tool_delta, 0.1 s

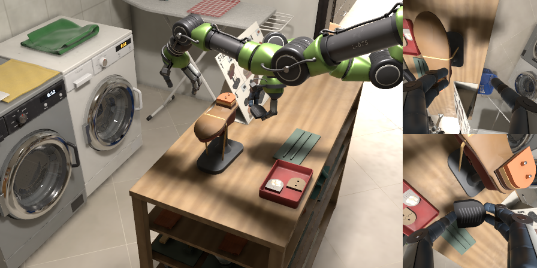R 189 811 1306, -29 94 21, -45 -32 84, 47, tips 0 -32 145, 12 33 146, -12 33 146. L -66 725 1318, 16 97 17, -89 6 46, 78, tips 0 48 146, 12 -47 147, -12 -47 147. Base. Camera 1019, 0 57 82, 100 1 0

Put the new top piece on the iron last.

R514519476506489535486t500510498i500492499m500492499 L500500500500500500501t500500500i500500500m500500500 B500500500
